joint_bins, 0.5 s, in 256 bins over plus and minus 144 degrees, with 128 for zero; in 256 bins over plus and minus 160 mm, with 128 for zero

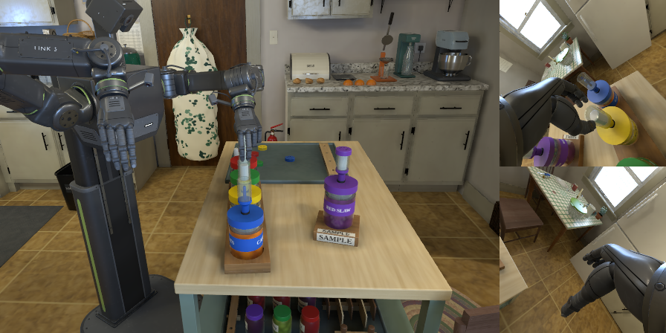R joints 157 54 -141 118 86 -81 89, 478 -309 1185, 0 0 -100, 79 -62 0, 81, tips 13 -10 103, 18 89 104, 3 90 105, -11 90 102, -24 88 86. L joints 93 28 -82 95 78 -63 24, 554 -14 1101, 3 -2 -100, -69 73 -4, 34, tips 12 -16 104, 20 -63 106, 5 -62 105, -8 -34 52, -19 -34 48. Torso joints 748. Base. Camera 1059 -750 1447, -51 77 -39, 84 54 -2

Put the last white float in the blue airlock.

128 128 128 128 128 128 128 255 128 128 128 128 128 128 128 128 128 128 128 128 128 128 128 131 143 131 142 136 125 125 107 128 128 128 128 129 128 128 128 128 128 128 130 129 128 129 127 128 128 128
